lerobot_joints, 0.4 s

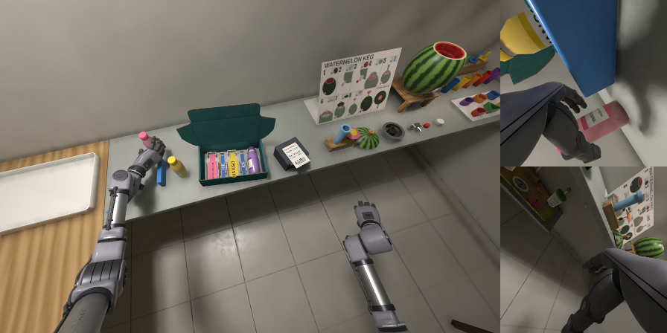R joints -23 26 102 -13 -49 14, 352 -491 740, -5 -49 -87, 100 -3 -4, 96, tips 15 -12 123, 26 105 124, 5 106 125, -16 106 122, -40 102 103. L joints 18 28 68 96 -24 -154, 668 458 837, 88 42 -22, -43 90 0, 69, tips 15 -5 125, 24 -89 126, 5 -89 125, -15 -89 122, -37 -88 109. Torso joints 451. Base. Camera 222 0 1543, 44 0 -90, -1 -100 0
{"right_j1.pos": -22.7, "right_j2.pos": 25.8, "right_j3.pos": 101.8, "right_j4.pos": -12.8, "right_j5.pos": -48.7, "right_j6.pos": 13.9, "right_grip.pos": 100, "right_thumb_x.pos": 15.0, "right_thumb_y.pos": -12.1, "right_thumb_z.pos": 123.1, "right_index_x.pos": 25.9, "right_index_y.pos": 105.4, "right_index_z.pos": 124.4, "right_middle_x.pos": 5.0, "right_middle_y.pos": 106.3, "right_middle_z.pos": 125.3, "right_ring_x.pos": -16.1, "right_ring_y.pos": 106.2, "right_ring_z.pos": 121.7, "right_little_x.pos": -39.7, "right_little_y.pos": 102.0, "right_little_z.pos": 103.2, "left_j1.pos": 17.6, "left_j2.pos": 27.9, "left_j3.pos": 67.8, "left_j4.pos": 95.8, "left_j5.pos": -23.7, "left_j6.pos": -153.7, "left_grip.pos": 72, "left_thumb_x.pos": 14.9, "left_thumb_y.pos": -4.5, "left_thumb_z.pos": 124.7, "left_index_x.pos": 24.3, "left_index_y.pos": -88.9, "left_index_z.pos": 125.6, "left_middle_x.pos": 5.0, "left_middle_y.pos": -89.0, "left_middle_z.pos": 125.0, "left_ring_x.pos": -14.5, "left_ring_y.pos": -88.8, "left_ring_z.pos": 121.6, "left_little_x.pos": -36.7, "left_little_y.pos": -88.1, "left_little_z.pos": 109.2, "t1.pos": 450.9, "forward.pos": 0.0, "left.pos": 0.0, "turn_left.pos": 0.0}

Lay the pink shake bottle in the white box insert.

{"right_j1.pos": -22.7, "right_j2.pos": 25.8, "right_j3.pos": 101.9, "right_j4.pos": -12.8, "right_j5.pos": -48.7, "right_j6.pos": 13.9, "right_grip.pos": 100, "right_thumb_x.pos": 15.0, "right_thumb_y.pos": -12.0, "right_thumb_z.pos": 123.1, "right_index_x.pos": 25.9, "right_index_y.pos": 105.4, "right_index_z.pos": 124.4, "right_middle_x.pos": 5.0, "right_middle_y.pos": 106.3, "right_middle_z.pos": 125.3, "right_ring_x.pos": -16.1, "right_ring_y.pos": 106.2, "right_ring_z.pos": 121.8, "right_little_x.pos": -39.7, "right_little_y.pos": 102.0, "right_little_z.pos": 103.2, "left_j1.pos": 21.3, "left_j2.pos": 27.6, "left_j3.pos": 60.8, "left_j4.pos": 101.8, "left_j5.pos": -25.8, "left_j6.pos": -161.3, "left_grip.pos": 65, "left_thumb_x.pos": 15.0, "left_thumb_y.pos": -9.4, "left_thumb_z.pos": 124.7, "left_index_x.pos": 24.2, "left_index_y.pos": -85.9, "left_index_z.pos": 125.6, "left_middle_x.pos": 5.0, "left_middle_y.pos": -85.9, "left_middle_z.pos": 125.0, "left_ring_x.pos": -14.7, "left_ring_y.pos": -87.1, "left_ring_z.pos": 121.6, "left_little_x.pos": -36.2, "left_little_y.pos": -86.4, "left_little_z.pos": 109.4, "t1.pos": 450.9, "forward.pos": 0.1, "left.pos": -0.1, "turn_left.pos": 0.0}
